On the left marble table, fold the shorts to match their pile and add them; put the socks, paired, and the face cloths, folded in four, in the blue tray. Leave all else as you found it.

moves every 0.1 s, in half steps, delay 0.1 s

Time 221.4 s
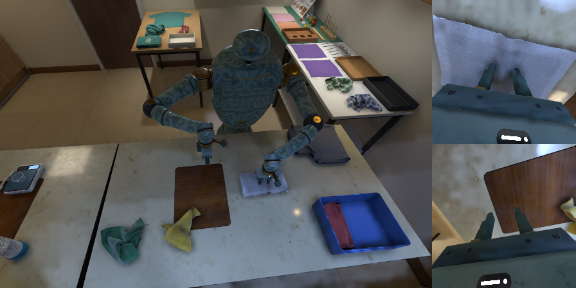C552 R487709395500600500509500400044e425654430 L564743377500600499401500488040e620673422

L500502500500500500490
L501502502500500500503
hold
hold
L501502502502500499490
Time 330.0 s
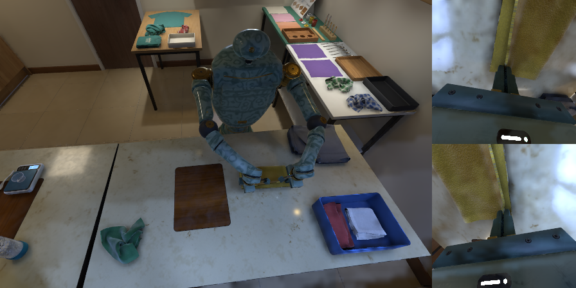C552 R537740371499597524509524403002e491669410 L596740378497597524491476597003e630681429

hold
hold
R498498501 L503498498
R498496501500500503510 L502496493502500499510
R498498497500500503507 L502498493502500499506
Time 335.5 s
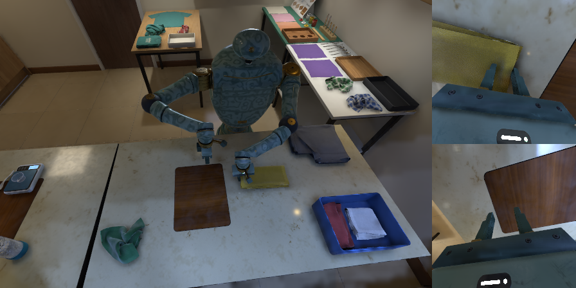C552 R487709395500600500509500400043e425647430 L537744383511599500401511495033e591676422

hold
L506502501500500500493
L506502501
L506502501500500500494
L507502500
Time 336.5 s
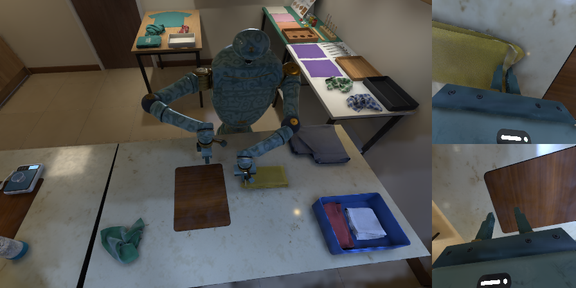C552 R487709395500600500509500400043e425647430 L539743383511599500401511496009e593676422

L506506501
hold
hold
L507496502
L510484503
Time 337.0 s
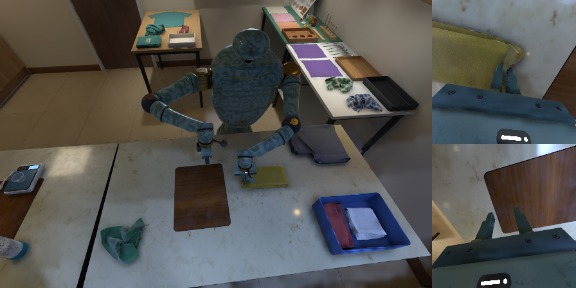C552 R487709395500600500509500400043e425647430 L540743383511599500401511496008e594676422

L512472503
L514460502
L520452503501498502500
L528450504501498504500
L535454506500500507500
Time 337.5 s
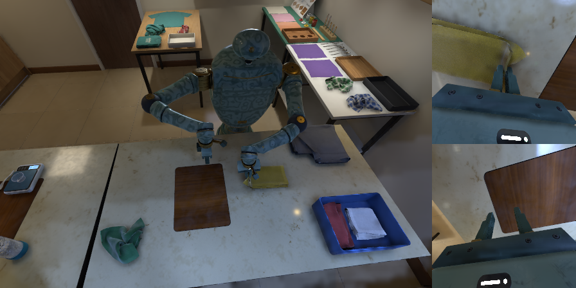C552 R487709395500600500509500400043e425647430 L544734383510600500401510495007e599672420

L541458504500500507500
L544464505500500510500
L546468505500500510500
L550474507500500513500
L552478506500500513500
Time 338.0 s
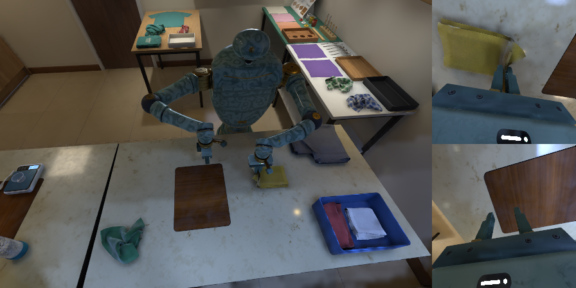C552 R487709395500600500509500400043e425647430 L557723385500600499400500495007e619667421

L552484506501500514500
L552492506500500517500
L552504506500498520500
L554510505500498520500
L551516505498500521500
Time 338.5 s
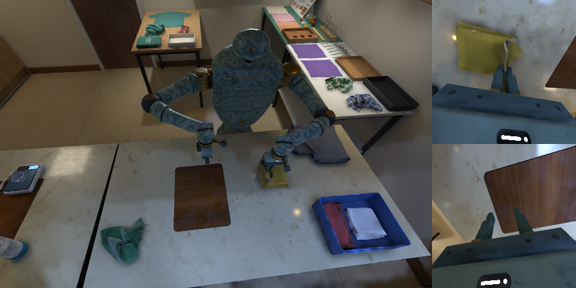C552 R487709395500600500509500400043e425647430 L571722386484599499401484494007e638670429

L550520503498500521500
L548524504500500523500
L545526506498498524500e545540551
L542530506498498524500
L538534504498500524500
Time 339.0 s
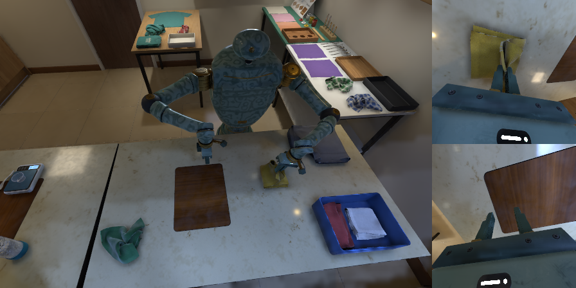C552 R487709395500600500509500400043e425647430 L583729387464593498407464494007e651680442

L532536503497500522500
L525534504497500520500
L520528503499500516500
L514520502498500511500
hold
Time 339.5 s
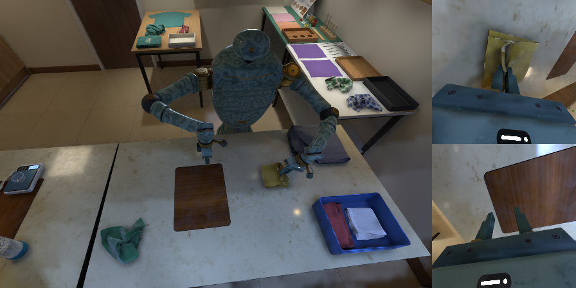C552 R487709395500600500509500400043e425647430 L589737387450587497414450494007e655685450

L501502502500500503500
hold
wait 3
L498498501
L496498501
hold
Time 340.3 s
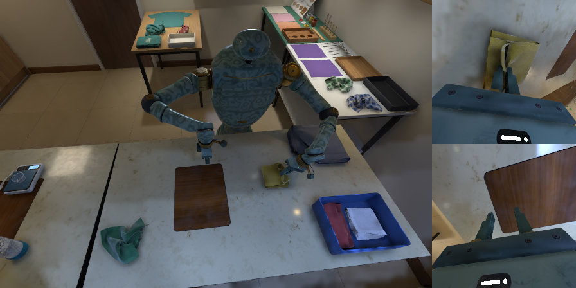C552 R487709395500600500509500400043e425647430 L590738387449586496414449495007e655686451

hold
hold
L503500500500500513500
L503502500498500521508
L507500502499500518500
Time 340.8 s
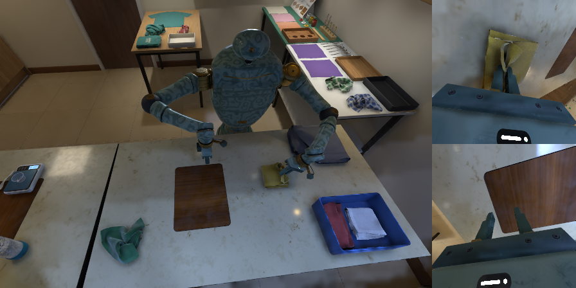C552 R487709395500600500509500400043e425647430 L589738387446584496416446495007e656687452

L510498503499500508521
L514496502501500494500
L517496502502500483527
L520496503502500476500
L521498502502500473508
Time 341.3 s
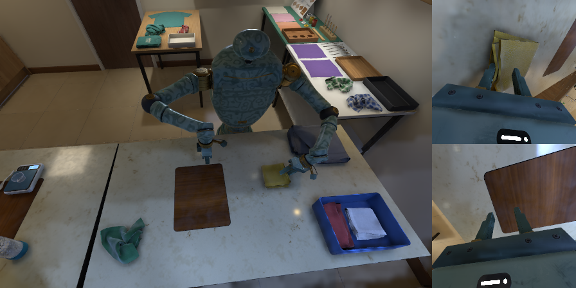C552 R487709395500600500509500400043e425647430 L592737388444583496417444494038e657686453

L521498502501500472500
L518500504501500472500
L515498504502500473500
L514496502503500478500
L508496501502500486500
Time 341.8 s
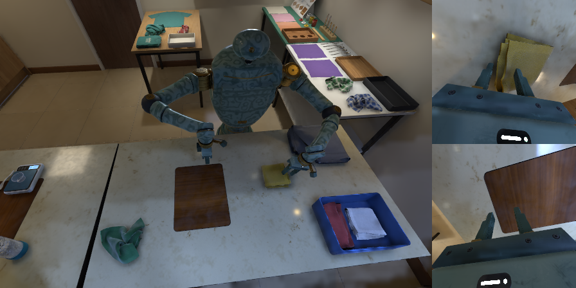C552 R487709395500600500509500400043e425647430 L598737388467594498406467494046e656681449

L503498500501500494503
hold
L498500501
hold
hold
hold
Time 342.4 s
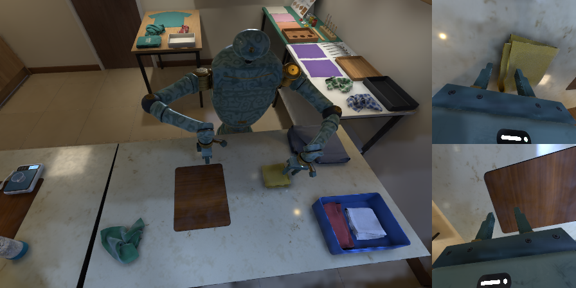C552 R487709395500600500509500400043e425647430 L599737388473596499404473494049e656680448

L491486502499500496500
L480474500500500490500
L464470499501500482500
L453474497502498476500
L445482496502498473500
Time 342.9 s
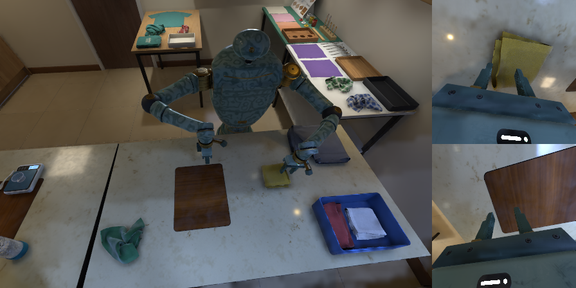C552 R487709395500600500509500400043e425647430 L593732388482598499402482493049e653678443

L439492495502500473503
L436498495502500473500
L435500496502500473500
L438506497501500474500
L443512497500500477500
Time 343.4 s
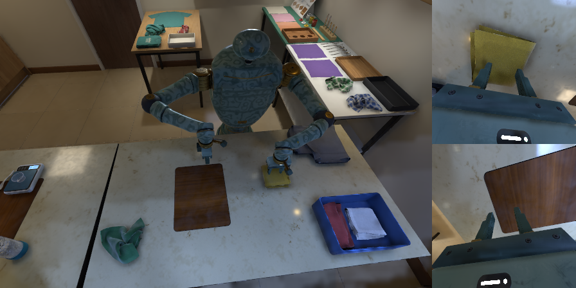C552 R487709395500600500509500400043e425647430 L575732386509600501401509493052e630672426

L456516498501500482500
L467518500500500487500
L483512500
hold
hold
